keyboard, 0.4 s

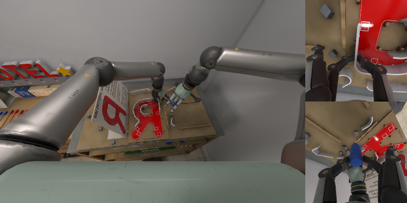R 141 516 372, -20 97 13, -60 -2 -80, 28, tips 0 -23 144, 23 84 143, 0 23 146, -23 77 145. L 46 658 455, 8 100 0, -99 8 -10, 0, tips 0 9 145, 23 -87 142, 0 -9 146, -23 -87 141. Base. Head 0 55. Camera 728, 0 82 57, 100 0 0

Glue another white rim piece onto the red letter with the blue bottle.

R> x15 L> d1 f9 x1 thumb 0 4 2 middle 0 -6 3
